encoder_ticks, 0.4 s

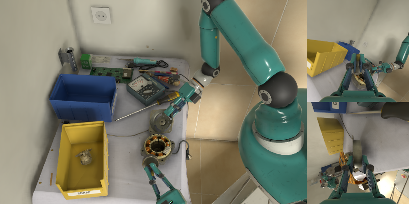R joints 98 39 132 92 60 -103, 210 -493 64, 84 -5 -54, -54 3 -84, 23. L joints -23 89 69 101 78 -132, 467 -297 186, -13 -97 22, -90 21 39, 7. Torso joints 524. Camera 729 33 973, -42 -51 -75, -77 64 -1
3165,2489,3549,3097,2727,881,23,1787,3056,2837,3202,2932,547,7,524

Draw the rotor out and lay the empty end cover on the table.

3165,2492,3548,3098,2727,878,42,1787,3057,2836,3204,2935,548,0,525
